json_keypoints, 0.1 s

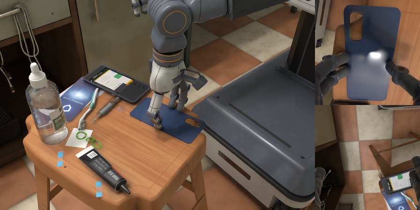R 459 -320 636, 0 0 -100, 0 100 0, 126, tips 0 -75 146, 12 74 147, -12 74 147. L 556 -22 507, -1 0 -100, 95 30 -1, 55, tips 0 37 146, 12 -35 147, -12 -35 147. Camera 926 408 1053, -46 -58 -68, -78 63 0
{"right": {"points": [458.7, -319.8, 755.8, 458.5, -392.8, 635.8, 458.6, -246.7, 635.8], "thumb": [0.0, -74.9, 145.6], "index": [11.5, 73.6, 146.7], "middle": [-11.5, 73.6, 146.7]}, "left": {"points": [557.0, -22.0, 626.6, 591.7, -10.6, 506.3, 520.4, -33.0, 506.8], "thumb": [0.0, 36.5, 145.6], "index": [11.5, -35.3, 146.7], "middle": [-11.5, -35.3, 146.6]}}

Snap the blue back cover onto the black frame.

{"right": {"points": [458.8, -319.6, 755.9, 458.7, -392.6, 635.9, 458.7, -246.5, 635.9]}, "left": {"points": [556.0, -18.1, 634.9, 583.7, -8.7, 514.7, 526.5, -26.7, 515.0], "thumb": [0.0, 26.8, 143.8], "index": [11.5, -28.1, 145.6], "middle": [-11.5, -28.2, 145.5]}}
